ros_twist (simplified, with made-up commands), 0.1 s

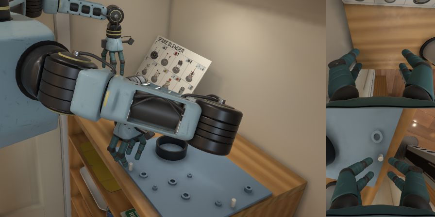R 312 -155 49, 0 -1 -100, -100 -3 0, 32, tips 19 -24 131, 19 24 131, -19 24 131, -19 -24 131. L 584 233 160, 0 0 -100, -31 -95 0, 91, tips 18 53 131, 19 -54 131, -19 -53 131, -19 53 131. Base. Camera -208 -672 577, 71 55 -44, 65 -75 10

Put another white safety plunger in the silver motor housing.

right_twist: {linear: {x: -0.001, y: -0.002, z: -0.023}, angular: {x: 0.00, y: 0.00, z: 0.00}}
right_gripper: {position: 0.024}
right_thumb: {thumb_x: 0.000, thumb_y: 0.019, thumb_z: 0.000}
right_index: {index_x: 0.000, index_y: -0.018, index_z: 0.000}
right_middle: {middle_x: 0.000, middle_y: -0.016, middle_z: 0.000}
right_ring: {ring_x: 0.000, ring_y: 0.021, ring_z: 0.000}
left_twist: {linear: {x: 0.000, y: 0.000, z: 0.000}, angular: {x: 0.00, y: 0.00, z: 0.00}}
left_gripper: {position: 0.091}
left_thumb: {thumb_x: 0.000, thumb_y: 0.000, thumb_z: 0.000}
left_index: {index_x: 0.000, index_y: 0.000, index_z: 0.000}
left_middle: {middle_x: 0.000, middle_y: 0.000, middle_z: 0.000}
left_ring: {ring_x: 0.000, ring_y: 0.000, ring_z: 0.000}
cmd_vel: {linear: {x: 0.000, y: 0.000}, angular: {z: 0.00}}
